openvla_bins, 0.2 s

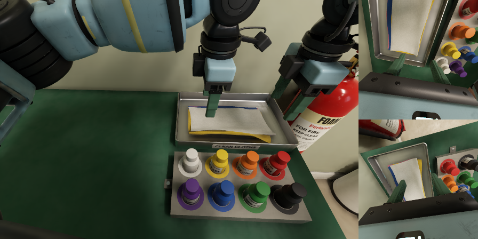R 249 -37 370, -1 67 74, -3 74 -67, 66. L 72 -45 377, 0 66 75, -3 75 -66, 66. Base. Head 10 48. Camera 395, 0 -67 -74

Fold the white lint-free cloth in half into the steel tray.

128 116 116 128 128 128 162 128 115 116 128 128 128 162 128 128 128 128 128
